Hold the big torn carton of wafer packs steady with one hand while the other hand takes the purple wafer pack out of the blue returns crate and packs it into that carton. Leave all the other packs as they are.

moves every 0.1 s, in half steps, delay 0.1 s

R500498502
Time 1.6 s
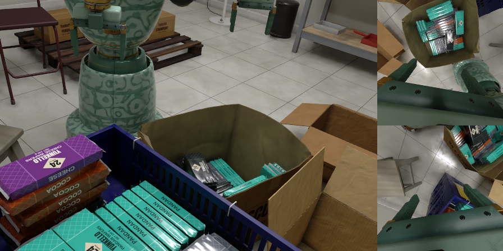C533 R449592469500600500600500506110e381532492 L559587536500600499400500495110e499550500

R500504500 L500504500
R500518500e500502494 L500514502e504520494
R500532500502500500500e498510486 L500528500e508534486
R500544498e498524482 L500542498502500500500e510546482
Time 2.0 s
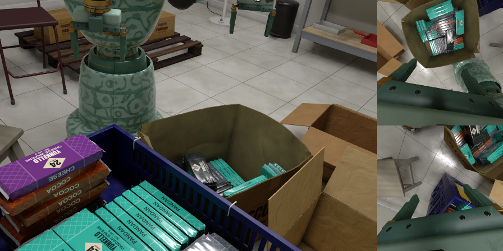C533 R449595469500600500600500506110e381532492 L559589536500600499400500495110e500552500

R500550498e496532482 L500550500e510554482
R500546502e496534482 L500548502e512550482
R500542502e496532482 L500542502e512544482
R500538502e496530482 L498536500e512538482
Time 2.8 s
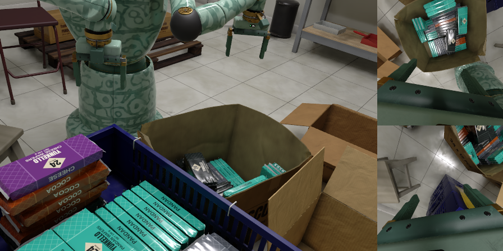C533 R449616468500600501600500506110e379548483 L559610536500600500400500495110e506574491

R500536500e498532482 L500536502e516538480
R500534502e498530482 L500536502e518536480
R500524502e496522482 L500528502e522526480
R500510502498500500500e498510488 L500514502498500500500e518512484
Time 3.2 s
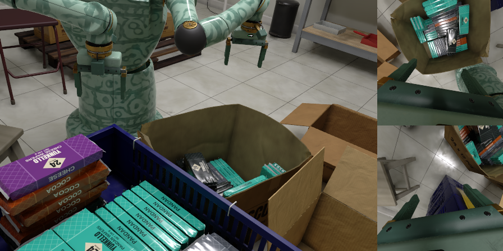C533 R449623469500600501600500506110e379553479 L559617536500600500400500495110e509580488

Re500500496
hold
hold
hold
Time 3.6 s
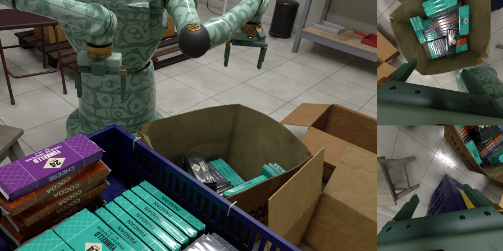C533 R449623469500600500600500506110e379554478 L559618536500600499400500495110e511581486

hold
R506508516502506500500 L499498476498502500500
R511520532504512498500 L499496448494506500500
R513528540506514498500 L500494426492508500500
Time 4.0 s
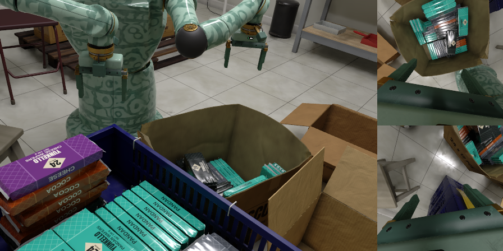C533 R450625471500600501600500503110e379555478 L559618532500600498400500496110e509582485

R517532546506516498496 L500494412490508500500
R521538554508520498500 L500494400490510500500
R521540560508522498500 L500492392488510500500
R523542565508522498500 L500490390488510500500
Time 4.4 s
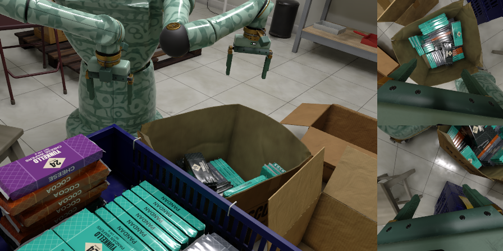C533 R455634483502600507599499486106e383563477 L559616508499600490400500504110e496582485

R525544567508524498496 L498492390488512502500
R525546565508524496500 L492492390486512502500
R525546565508524496500 L486490390486512502500
R523544565508524496500 L480490392486512502500
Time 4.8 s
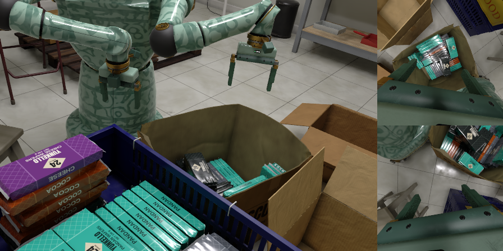C533 R461645498505599512595499468102e388574478 L557614484497598482401499513110e490583486

R525544565508522494495 L474490391484514502500e476500503
R525544567508522494500 L464488395484514502500e474498503
R525544567508524494500 L454488397484514502500e478510506
R525544565506524494500 L448488401484514502500
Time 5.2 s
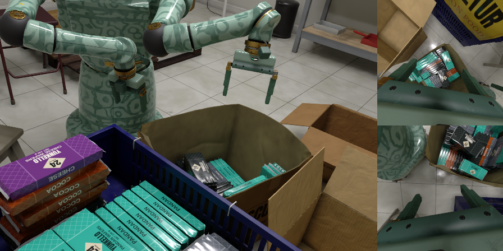C533 R466653510511598516589498454097e391583479 L550612463494596474402499522110e486583486

R525544565506524494496 L440488407484514504500
R525544565506524494500 L432488412486512504500
R525544565506524492500 L424488418486514504500
R525544563506524492500 L418488426484514506500
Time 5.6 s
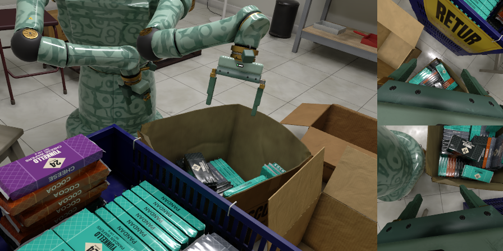C533 R471664524519597518578497437093e396596484 L536610443488593466405500532110e482588488

R525542563506522494496 L414486430484514506500
R523540559504522494500 L407486436486514506500
R521538554502520494500 L405488442486512506500
R519534548502518494500 L403488446486512506500e490528516
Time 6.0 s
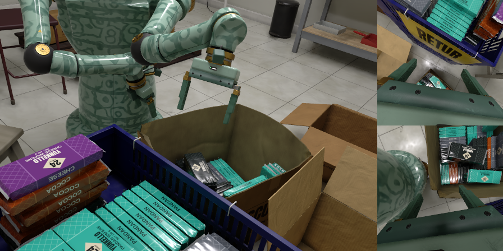C533 R477673537526595518565496425089e400608491 L516607428481589458409500542110e478593491

R519530544504516494496 L401488448488514508500e496526514
R515526538502514494500 L401488448488514508500e496518510
R511522532502512494500 L401488448486512508500e494512506
R511518528502510496500 L399486448486512508500e494506504
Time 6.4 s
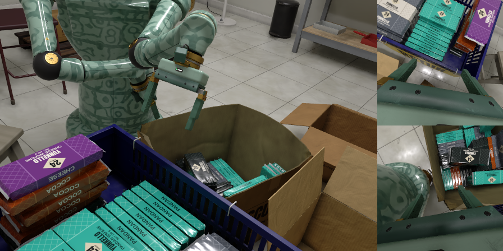C533 R481680547532593516556495417085e402617499 L494605416473584453414500550110e476597493

R509516524500508498500 L401486448488514508500e496498500
R504508514500504498500 L403486450488514508500e496490496
R500500502500502498497 L403486450486512508500e496484496
R500498500 L409486454488510510500e498480494
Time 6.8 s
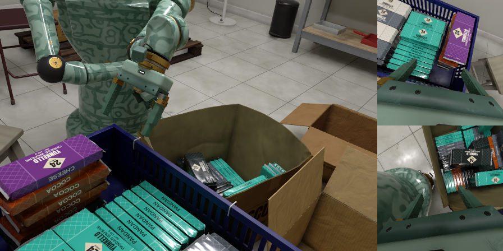C533 R482683550535593515551495414084e403621503 L472603405464579450419500559110e475596493

L419486458490510510500e498476492
L431490462490510508500e498474490
L439488469490508506500e498474492
L451488475492506504500e500476494
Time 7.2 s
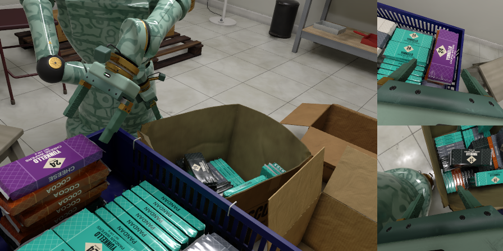C533 R483683550535592515551495414082e403621504 L452600395455573448424499565110e474589491

L464492481494504504500e500478494
L482494490e500488498
L494494496
hold
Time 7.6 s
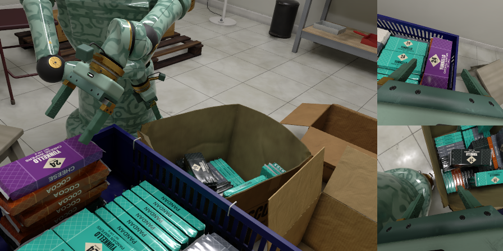C533 R483683550535592515551495414082e403621504 L447599393453571448426500567110e474585490

hold
L502498502
hold
R500510500500498500500 L500512502
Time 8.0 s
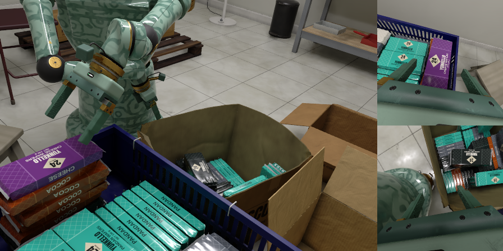C533 R483683550535592515551495414082e403621504 L447599393453571447426500567110e474586490

R500528502 L498534502
R500544502500496500500 L496550500
R498552500500494500500 L496556500
R498552502 L498552500
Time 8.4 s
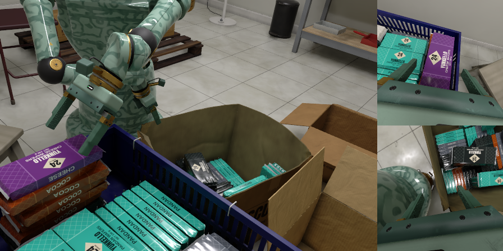C533 R483690550534592516553495416082e402623506 L447608392453571447426500567110e474589491

R500546502500496500500 L498544500
R500540502498496500462 L498528500
R498534502 L498512502
R500522500500498500460
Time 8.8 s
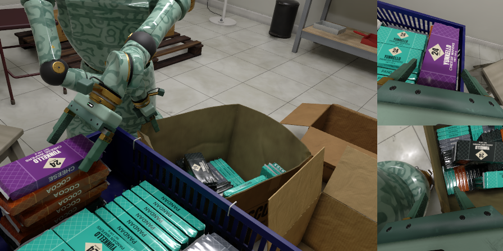C533 R483701551534593517556495417044e402628511 L446617392453571447426500567110e473592492

R500508500500498500460
R500500500500500500475
hold
R496498506502500502500 L502498500500502500460
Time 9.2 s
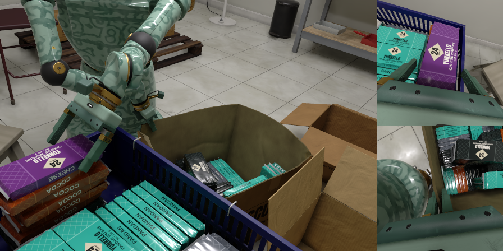C533 R483703550535592515556493417010e402628512 L446617392453571447426500567110e473593492

R496498504502500502500
R496498504502500502500
R496498504502500502500
R496498504502500502500
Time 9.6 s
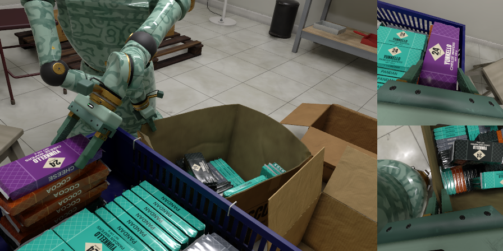C533 R483703550537592513555490417008e402628512 L446617392452571448426500567080e474592492

R496498504502500502500
R498498504502500502500
R498498504502500502500
R498498504502500502500
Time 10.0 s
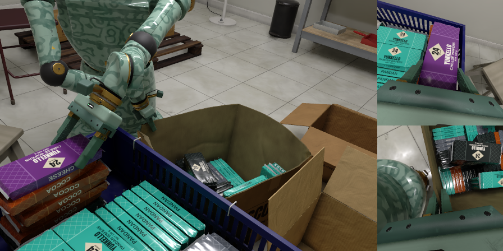C533 R483703550538592511554487417007e401629512 L446617392452571448426500567080e474592492

hold
hold
L500472502e508500498
L504448506
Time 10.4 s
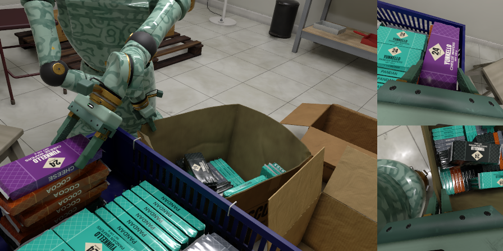C533 R483703550538592510554487417007e401629512 L446616392452571448426500567080e474592492

L524442523498498500500
L543450539498494500500
L563472555500494500500
L577492568500494500500e523570527
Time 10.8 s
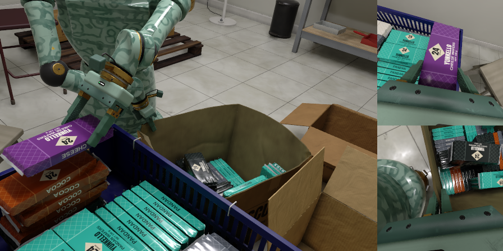C533 R483703550538592510554487417007e401629512 L454605398454570446424501565080e474596493

L580502572500492500500e533572529
L580504572502492500500e541564527
L580504572502492500500e549558527
L582502572502492500500e557552527
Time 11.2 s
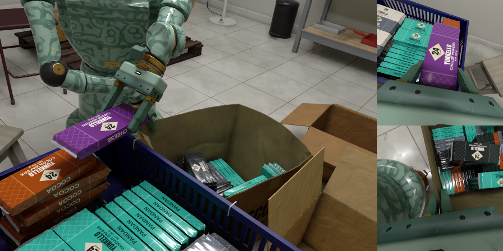C533 R483703550538592510554487417007e401629512 L472605413458570443420501560080e480611499

L582502572500492500500e565548529
L582504572500492500500
L582506574502492500500
L580508574502494500500
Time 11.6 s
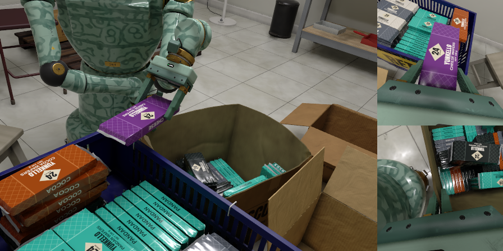C533 R483703550538592510554487417007e401629512 L490606429462570440416501554080e494622506

L576514576500494500500
L574520580
L570526582502496500500e561536565
L566532581e550536571
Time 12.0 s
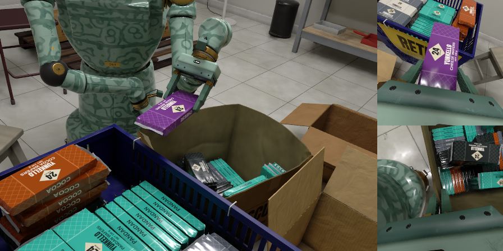C533 R483703550538592510554487417007e401629512 L509611448465570438413501550080e512632520

L558540581e532536577
L552548583500500500500e516536582
L548552583
L542558583500502500500
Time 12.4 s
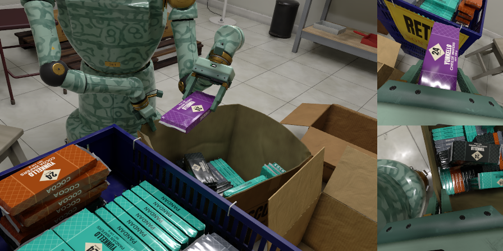C533 R483703550538592510554487417007e401629512 L519620464465570438413500550080e516638533

L536564583502504500500
L532568581502506498500
L528570581500506498500
L526572581500504500500
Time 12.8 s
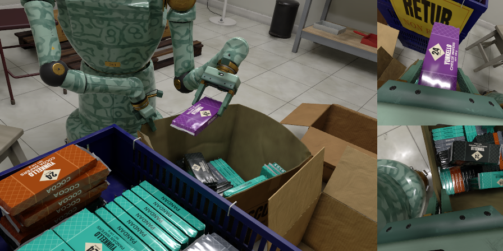C533 R483703550538592510554487417007e401629512 L527635481463570439415501553080e511644551

L526572579502504500500
L524572581502506500500
L524572581502506498500
L524574581502506498500
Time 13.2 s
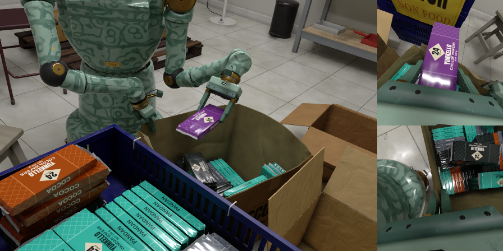C533 R483703550538592510554487417007e401629512 L533651498460570441418500557080e500646562

L522576577500506500500
L520580572500506500500
L519584566502506500500
L517588562502504500500
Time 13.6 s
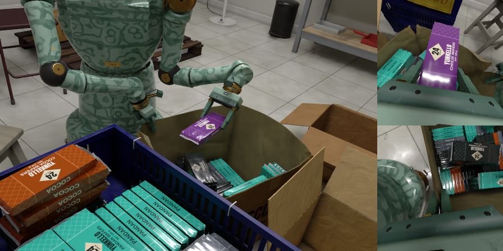C533 R483703550538592510554487417007e401629512 L537668514457570443421501561080e494645568

L511592556502504498500
L507596548502506498500
L505598540e505502466
L505598534500504498500e509502446
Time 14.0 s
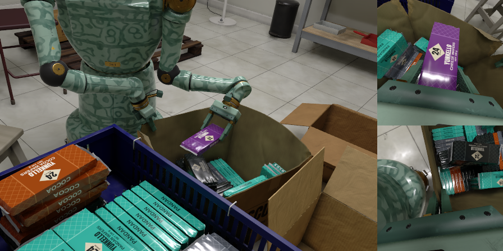C533 R483703550538592510554487417007e401629512 L540690525455570445423500564080e493645568

L499594526500504498500e517500440
L498584520502504498500e525498443
L498572514502504498500e529496447
L496562510502504500500e533496455
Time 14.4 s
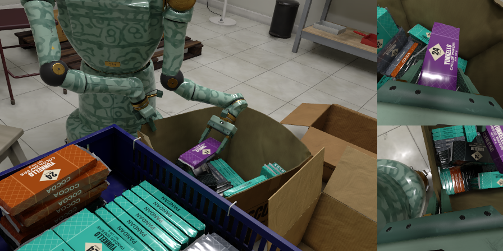C533 R483703550538592510554487417007e401629512 L540710530453570446425501566080e497645556

L498550508e531496467
L498536506e527494477
L498518504e514496486
hold
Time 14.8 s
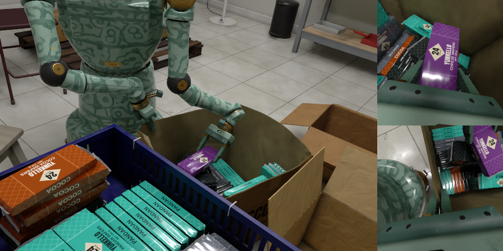C533 R483703550538592510554487417007e401629512 L539720531452570447426501567080e504644548

hold
hold
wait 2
L500502500
L500508500
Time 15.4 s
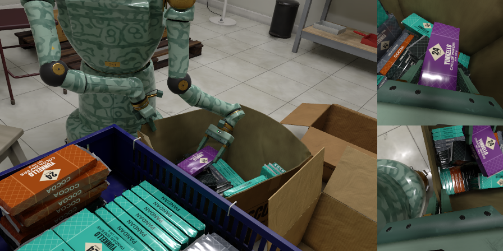C533 R483703550538592510554487417007e401629512 L539721532453571448426500567080e505644548

L502508500
L502508502
L502508502
L500508500
